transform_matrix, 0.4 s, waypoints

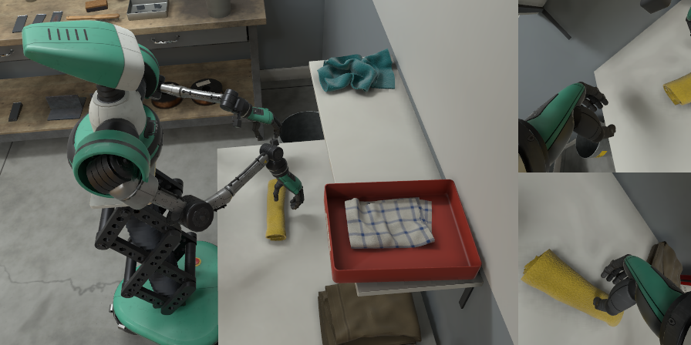R 484 -19 851, -32 -15 -93, 94 -13 -31, 43, tips 15 18 124, 21 76 126, 4 76 125, -13 76 122, -27 78 110. L 450 253 907, 14 0 -99, -99 -1 -14, 43, tips 15 -18 124, 21 -76 125, 4 -76 125, -12 -76 121, -27 -78 110. Base. Camera 393 -1133 2241, 1 67 -74, 100 -7 -6
right matrix: 0.070 0.944 -0.323 0.484 0.980 -0.126 -0.154 -0.019 -0.186 -0.305 -0.934 0.851; gripper: 0.043; thumb: 0.015 0.018 0.124; index: 0.021 0.076 0.126; middle: 0.004 0.076 0.125; ring: -0.013 0.076 0.122; little: -0.027 0.078 0.110
left matrix: 0.005 -0.991 0.137 0.450 -1.000 -0.005 0.001 0.253 -0.001 -0.137 -0.991 0.907; gripper: 0.043; thumb: 0.015 -0.018 0.124; index: 0.021 -0.076 0.125; middle: 0.004 -0.076 0.125; ring: -0.012 -0.076 0.121; little: -0.027 -0.078 0.110
base: 0.000 0.000 0.000

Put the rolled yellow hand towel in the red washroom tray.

right matrix: 0.084 0.942 -0.324 0.477 0.979 -0.139 -0.150 -0.019 -0.187 -0.305 -0.934 0.813; middle: 0.004 0.075 0.125; little: -0.027 0.078 0.109
left matrix: 0.005 -0.991 0.137 0.450 -1.000 -0.005 0.001 0.253 0.000 -0.137 -0.991 0.907; little: -0.028 -0.077 0.109
